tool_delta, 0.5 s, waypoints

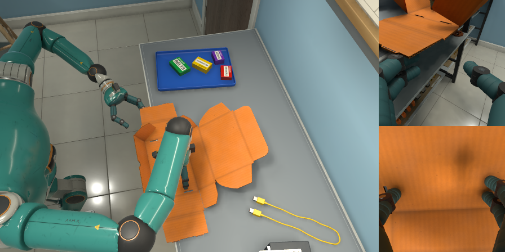R -15 973 486, 1 100 1, -25 -1 97, 110, tips 0 -64 145, 12 63 146, -12 63 147. L -193 998 701, 64 27 -72, -75 0 -66, 58, tips 0 38 145, 12 -37 146, -12 -37 147. Base. Camera 991, 1 83 56, 100 -1 0

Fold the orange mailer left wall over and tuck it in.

R501496514499501500501t500498500i500499501m500500500 L571500504489483504501t500499500i500500500m500500500 B500500500
